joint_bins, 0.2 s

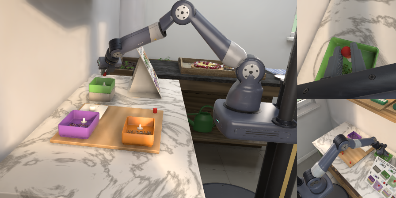R joints 10 60 56 128 -43 82, 725 -236 122, 37 -62 -70, -85 -52 0, 17. Torso joints 470. Base. Camera 441 1132 466, 3 -95 -33, -100 -5 7

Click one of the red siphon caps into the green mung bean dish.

128 133 126 125 130 131 0 128 128 128 128
